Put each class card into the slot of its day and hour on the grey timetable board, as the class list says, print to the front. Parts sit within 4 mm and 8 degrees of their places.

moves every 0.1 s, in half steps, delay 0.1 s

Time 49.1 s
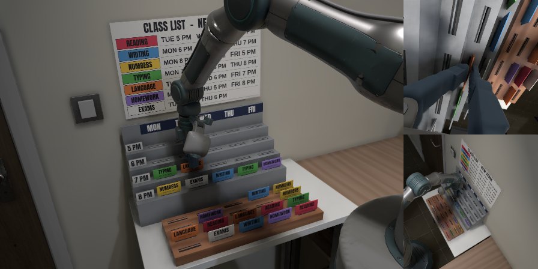C523 R487623471499600504535504406007e531501406

R503456493
R509456480
R516470457
R528488431498500499500
R535506410
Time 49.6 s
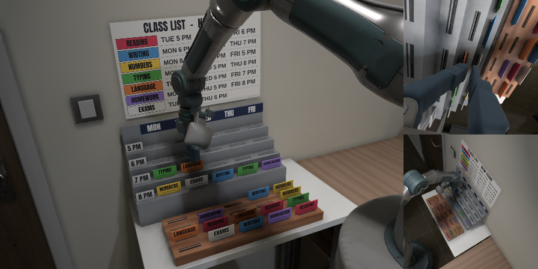C523 R489616465499600505535505406008e533492402

R537520400496500498500
R538530399
R536538402494500499500
R536546407
R535556410494500498500
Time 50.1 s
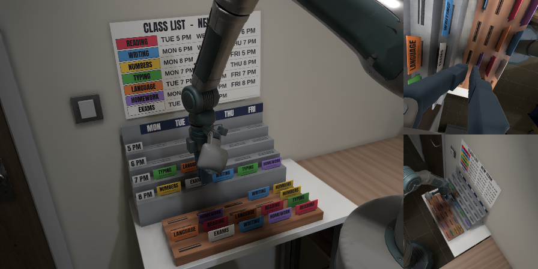C523 R498623441500600502535502406008e534482395

R531564420
R523572436496500498500
R516572457
R510564482
R503550497
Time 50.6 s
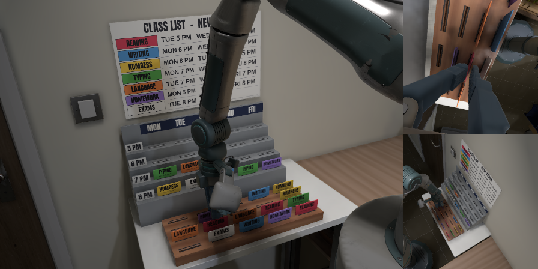C523 R504640425501600500535499406008e529487396

R500536504
R500520504
R502508501
hold
hold
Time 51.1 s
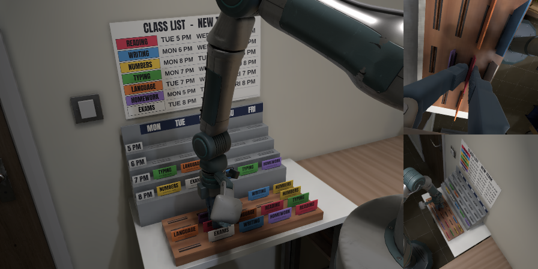C523 R504648426501600499535499406008e527494399

hold
R500496500500500500492
hold
hold
R503498497
R503488497
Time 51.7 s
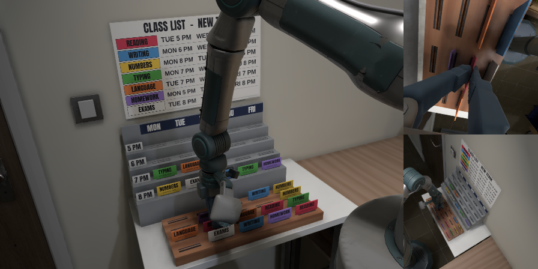C523 R504647426501600499535499406001e527494399

R503468499
R504448502
R504434506
R506428527
R509426554
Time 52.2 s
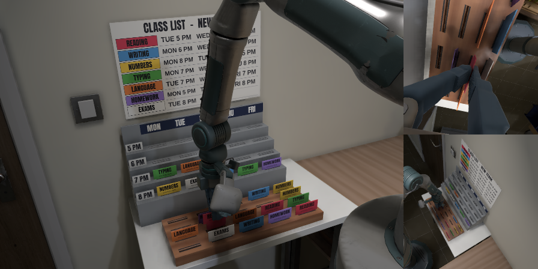C523 R504639426501600499535499406001e529487396

R511430579502500501500
R514438593504500502500
R514446598
R515454600504500502500
R514462604506500501500
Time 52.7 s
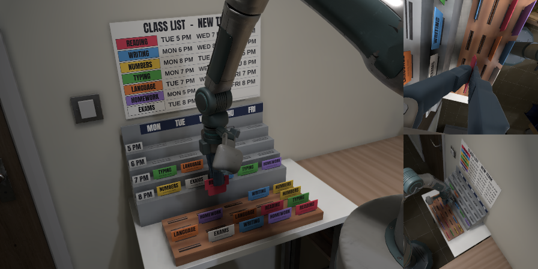C523 R507623446500600500535500406001e539481398

R513468606506500501500
R510476602
R506488592504500502500
R503498573
R499504548
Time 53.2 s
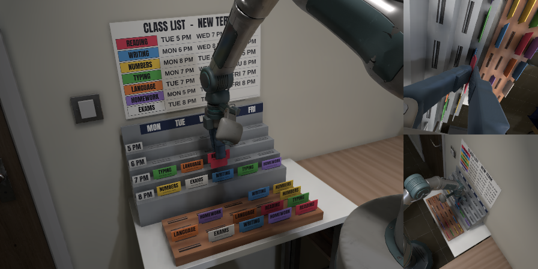C523 R509616472499600503535503406001e544489407

R499504523
R499502506
hold
R501496498502500501500
hold
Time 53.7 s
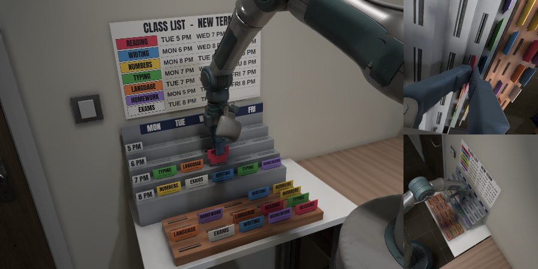C523 R509617479499600504535504406001e544493410

hold
R499506497
R499512497
R499516497
R499516497
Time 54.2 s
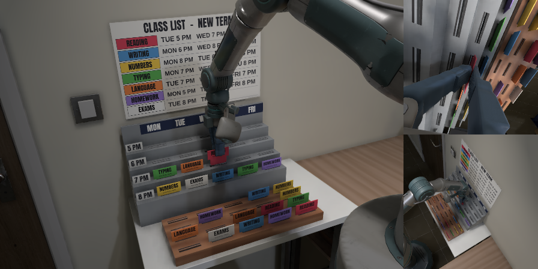C523 R509619479499600504535504406001e544494410

R499520497
R501524498
R501516498
hold
hold
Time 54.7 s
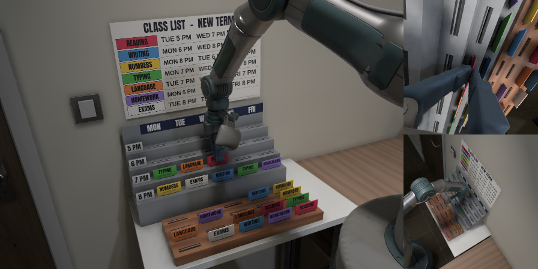C523 R508624480499600504535505406001e543497411

R502498496500500500510
R502498496500500500503
hold
R502496496
R500494500
R500478500
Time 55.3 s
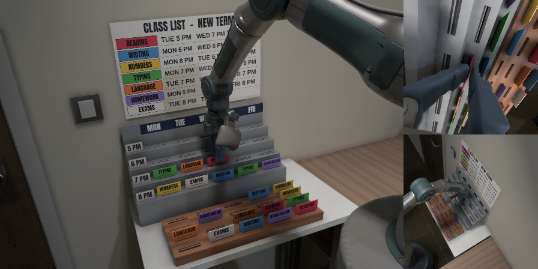C523 R509624479499600504535504406007e543497411

R501462498
R509460493
R522472485
R544492473
R565512461498498499500
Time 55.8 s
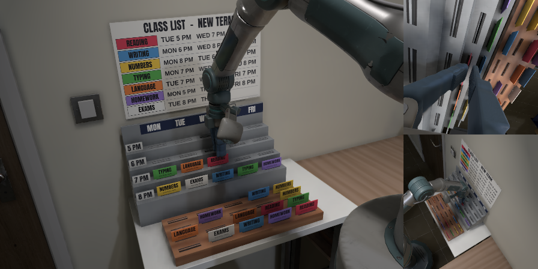C523 R510618478499600504535504406008e545492409

R582532451496498498500
R586542448494500498500
R583552449494502498500
R578560451494500498500
R568568460
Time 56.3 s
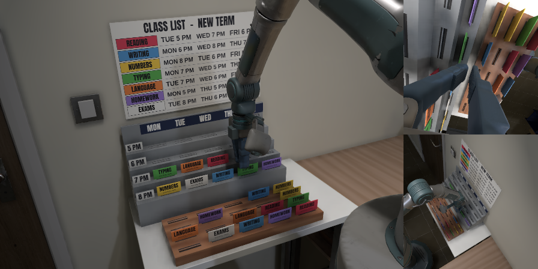C523 R529626467499600502535502406008e553487410

R551570468496500498500
R528566481
R509558493
R499542502
R499530502
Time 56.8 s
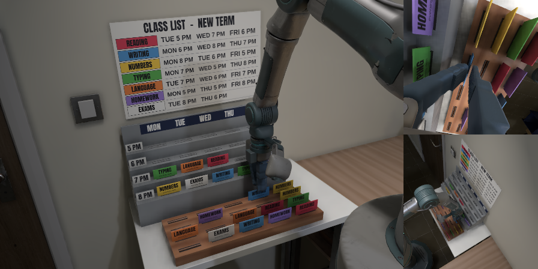C523 R540643460500600499535499407008e556496416

R497514501
hold
hold
R501496498
R501496498500500500492
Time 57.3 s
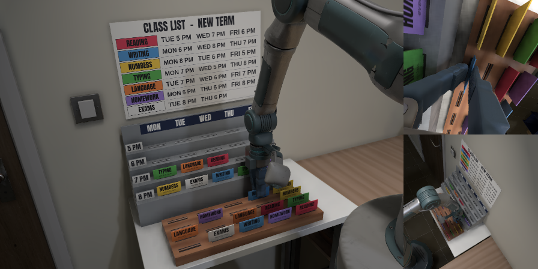C523 R540648461500600499535499407008e555500417

hold
hold
hold
R499494497
R499476497
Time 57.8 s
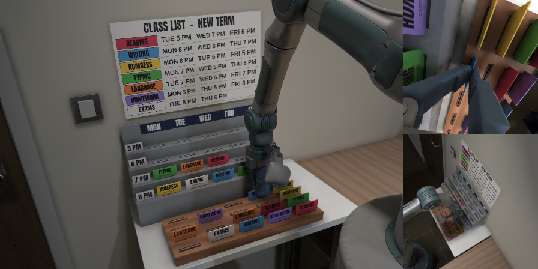C523 R540647461500600499535499406001e555500417

R499454497
R500430500
R496414509
R491402526502500501500
R484400543504500500500
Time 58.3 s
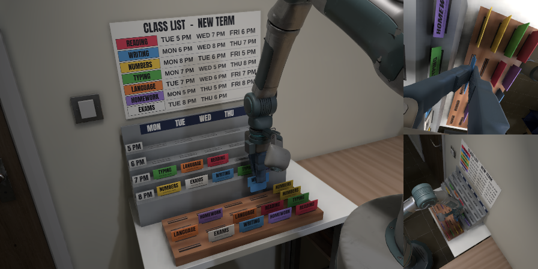C523 R540633463500600499535499407001e557490413

R475408563506500501500
R469424576506500502500
R469456580504500502500
R471486577504500502500
R478506556
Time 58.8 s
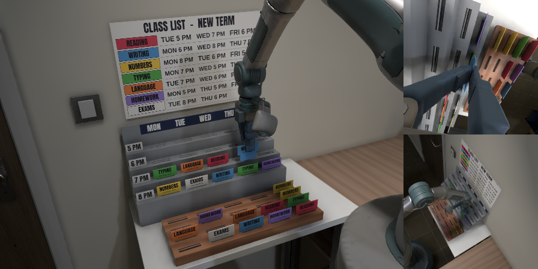C523 R533615480499600502535502407001e557486410

R486512533504500502500
R495506511
R499500502
hold
hold
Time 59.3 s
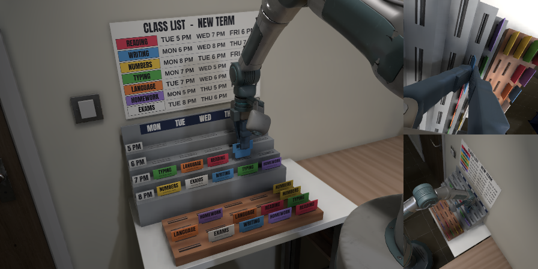C523 R530617487499600504535504407001e556492414

hold
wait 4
R497504497
R497510497
R499516497
R501516498
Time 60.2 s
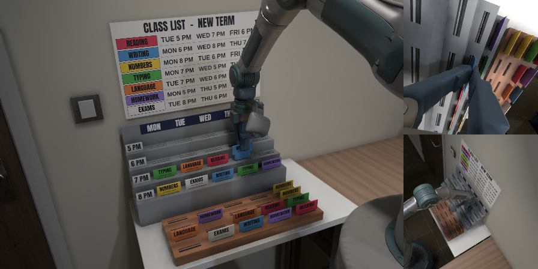C523 R530619487499600504535504407001e556493414

R501520498
R499524497
R500516496
R500506496
hold
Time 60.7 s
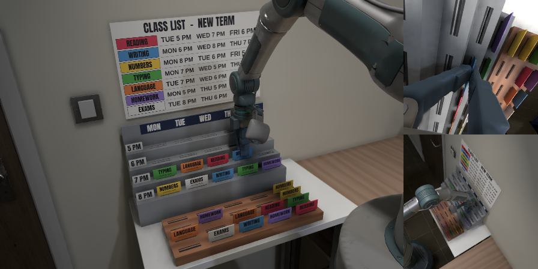C523 R530624487499600504535504406001e555497416

hold
R500496496500500500510
R500496496500500500503
R501496494
R499496502
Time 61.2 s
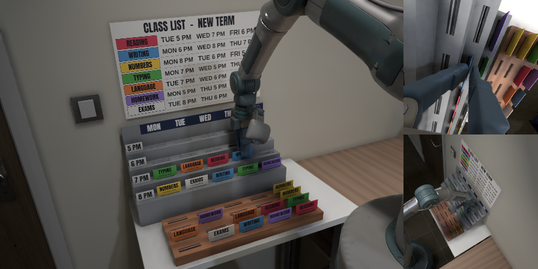C523 R530623486499600504535505406008e555496416

R501488498500498500500
R501468498
R500456491
R499458473
R494470447
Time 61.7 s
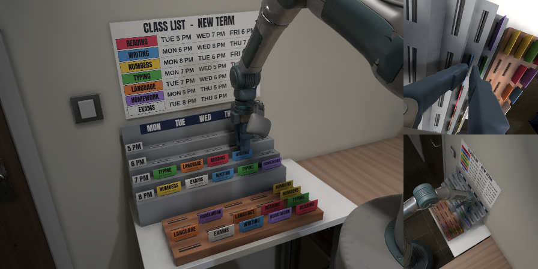C523 R530618486498600504535505407008e556493414

R492488418498500499500
R489506395496500498500
R488520386
R490530387496500498500
R491536389494500498500
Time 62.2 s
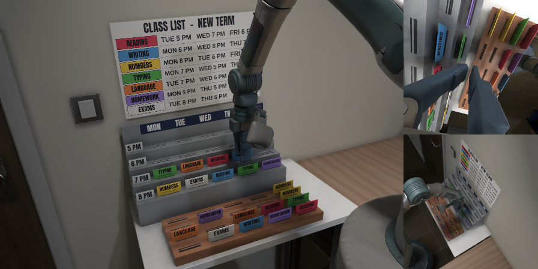C523 R528618463499600503535503406008e553481406

R490542393
R491552396494500498500
R493562405
R496570420496500500500
R498572445
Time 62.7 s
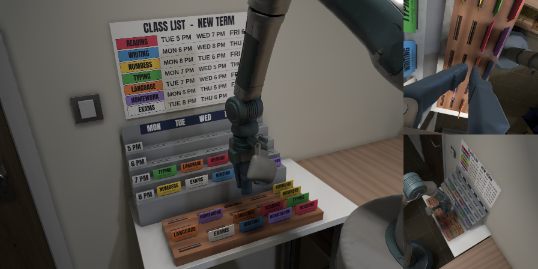C523 R526632438501600500535500406008e546480402

R499566473
R498554495
R498540504
R501524503
R501508503500500500500
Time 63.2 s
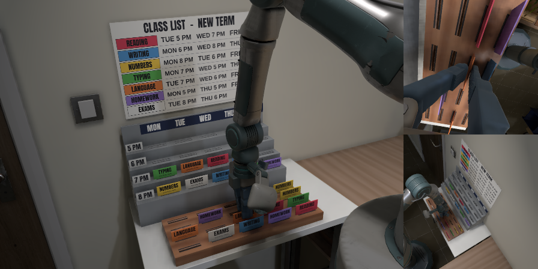C523 R525647433501600499535499406008e541491407

hold
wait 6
R503496499500500500492
hold
hold
hold
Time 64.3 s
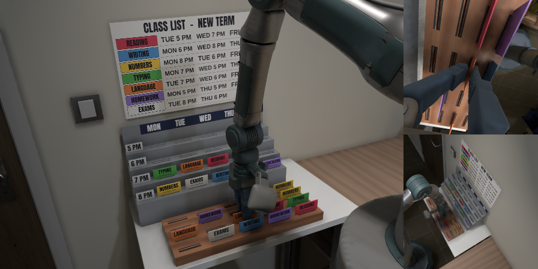C523 R526647434501600499535499406008e541492407

hold
hold
R501488498
R501468498
R502446501
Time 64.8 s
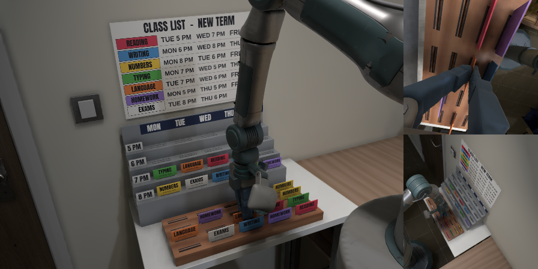C523 R526647434501600499535499406001e541492407

R504430506
R514426523
R527426549502500501500
R538434573
R545442587502500501500
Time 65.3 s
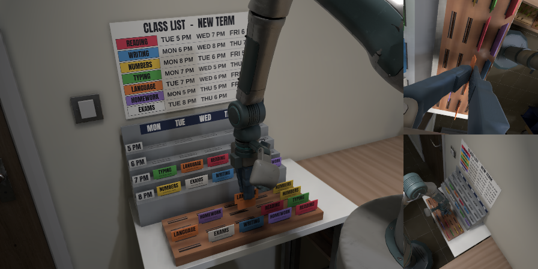C523 R528631439500600499535499406001e547480402

R549452593504500500500
R548458595
R548464595504500500500
R547470599
R546476601504500500500
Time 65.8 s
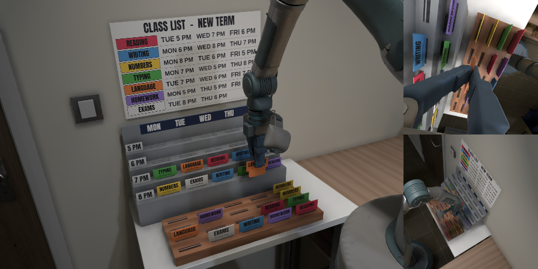C523 R540619463500600501536501407001e559479406

R545480602506500501500
R539486596
R532494586
R523502569
R511506546
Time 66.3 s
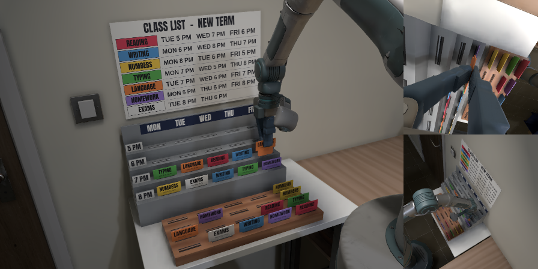C523 R550615488499600503536503407001e567489415

R503506523
R499502506
R500498500502500501500
hold
hold
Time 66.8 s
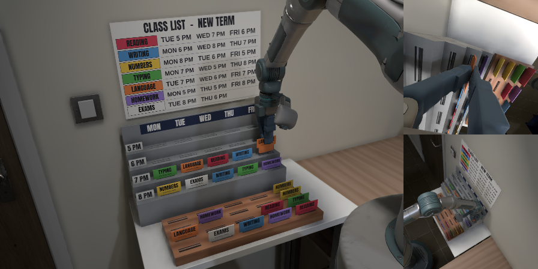C523 R552617495499600504536504407001e568494418

R499504497
R499510497
R499516497
R499516497
R499520497
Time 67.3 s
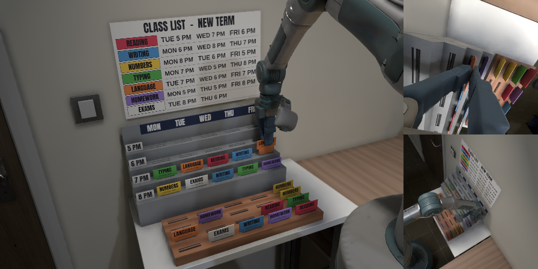C523 R552619495499600504536504407001e568496419

R499522497
R499516497
R499506497502500501500
hold
hold
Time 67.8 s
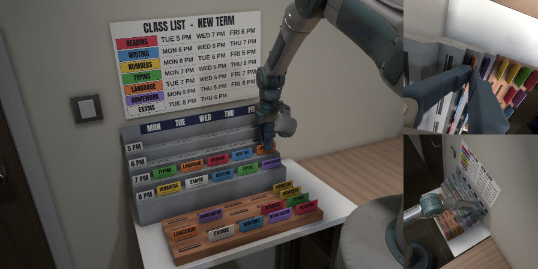C523 R552624496499600504535504406001e567498420

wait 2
R500498496500500500510
R500496496500500500503
hold
R500494496
R496486505
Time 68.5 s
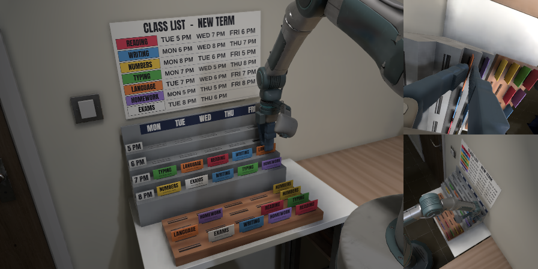C523 R552623494499600504535504406011e568498419

R499472497
R498456490
R499454473
R495470446498500499500
R493488416
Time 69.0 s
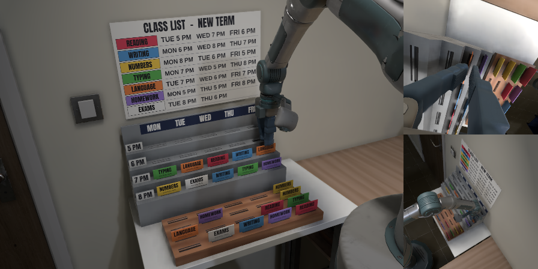C523 R552617493498600505535505406008e568492417

R491506396496500498500
R490518387
R488530386496500498500
R490538389494500498500
R490544393
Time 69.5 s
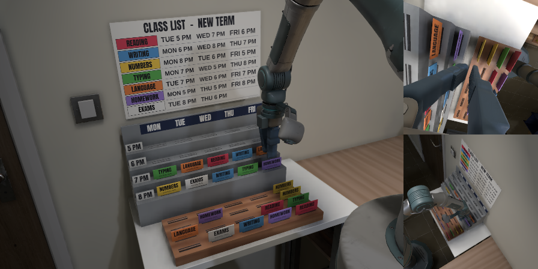C523 R550619468499600503535503406008e565480408

R491550396
R493560405496500500500
R494570419
R495574446496500498500
R497568472
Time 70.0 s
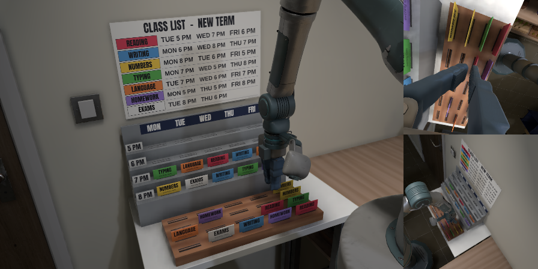C523 R548634444500600500535500406008e560482408

R498554495
R499538502
R498522504
R500508500
hold
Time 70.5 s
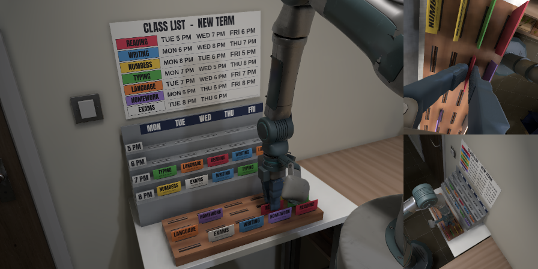C523 R547647442501600499535499406008e557492414

hold
R501498498500500500492
hold
hold
hold
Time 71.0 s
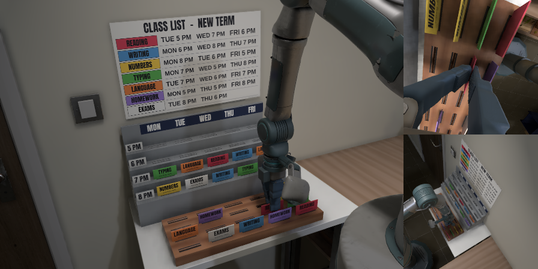C523 R547647442501600499535499406001e557492414

hold
hold
R499486497
R499468497
R500446500
R501430507
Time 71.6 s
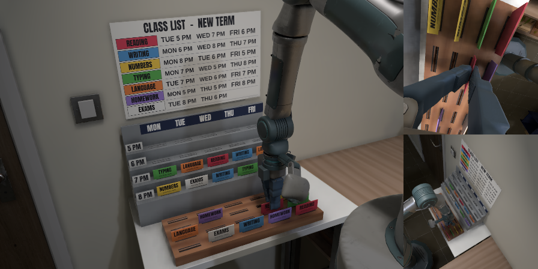C523 R547645442501600499535499406001e557490413

R501420527
R504416552502500501500
R505418574
R505424585502500501500
R504432591502500501500
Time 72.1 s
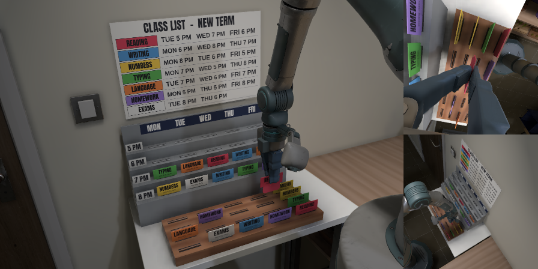C523 R548626451500600500535500406001e562478406

R504438596504500502500
R504444600506500501500
R504448602
R503456604504500502500
R502464606504500502500
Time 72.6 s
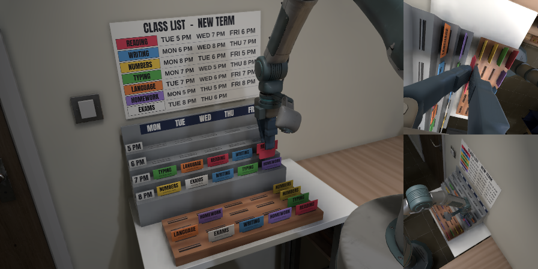C523 R549611477500600502535502406001e566480408

R501474603
R497488592504500500500
R496500570
R496508544
R497506523504500502500
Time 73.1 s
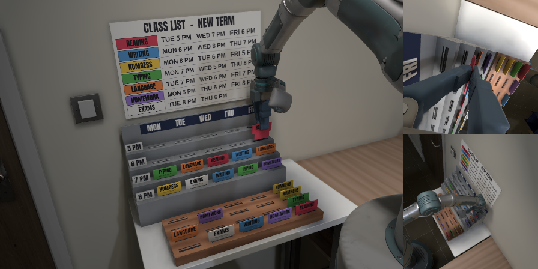C523 R549606502499600503535503406001e567494418

R499504506
hold
R500498496
hold
hold
hold
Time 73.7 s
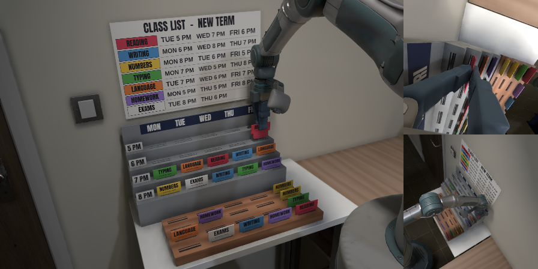C523 R549607505498600504535505406001e567498419

R498496495
hold
R497496497
hold
hold
R500506496
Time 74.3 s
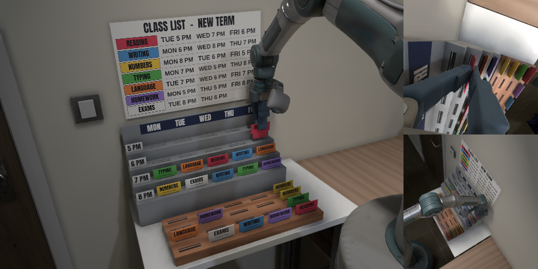C523 R548607505498600504535505406001e567498419

R502512496
R502516496
R501516498
R499520497
R499524497
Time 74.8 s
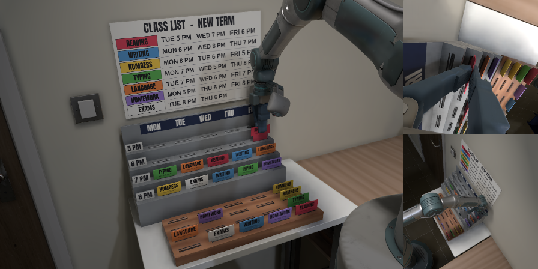C523 R548611505498600504535505406001e567499420

R499514497
hold
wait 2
R500498496500500500510
R500498496500500500503
R501498494
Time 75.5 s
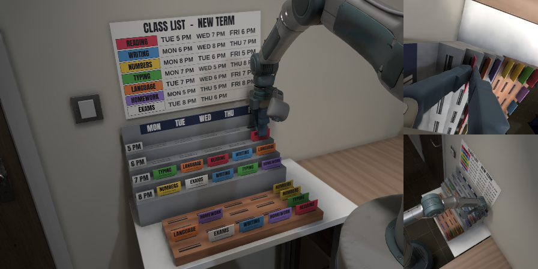C523 R548614505498600504535505406001e566502421

R501496492
R499486497
R498470499
R495458491
R491460476
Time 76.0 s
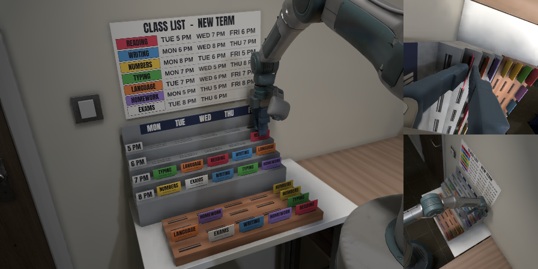C523 R548612505498600504535504406008e567500420

R479472452
R466486427
R456500405
R453508397498500499500
R452514394496498498500
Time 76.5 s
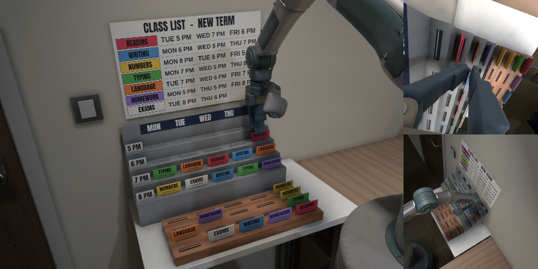C523 R542607491498600505535505406008e563487413

R453518397
R453520397496500498500
R453522397
R453526397
R453528397496500500500
